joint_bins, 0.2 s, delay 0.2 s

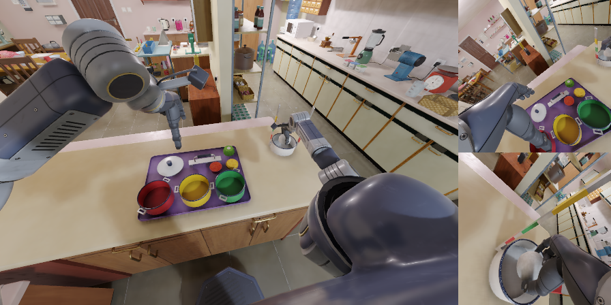R joints 63 62 -62 46 39 -52 3, 562 -624 85, -8 -15 -98, 90 -43 0, 42, tips 16 7 124, 15 84 125, 6 45 65, -10 42 58, -22 41 53. L joints 9 101 -62 93 67 -97 61, 465 -63 417, 3 -7 -100, -95 32 -5, 96, tips 15 12 123, 21 -106 124, 4 -106 125, -13 -107 122, -28 -104 102. Torso joints 816. Base. Camera 106 -38 681, 61 -30 -73, -44 -90 0

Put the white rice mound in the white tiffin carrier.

125 126 121 118 132 140 128 72 128 128 128 128 128 128 128 128 128 128 128 128 128 128 128 128 128 128 129 128 128 128 255 128 128 128 128 128 128 128 128 128 128 128 128 128 128 128 129 128 128 128
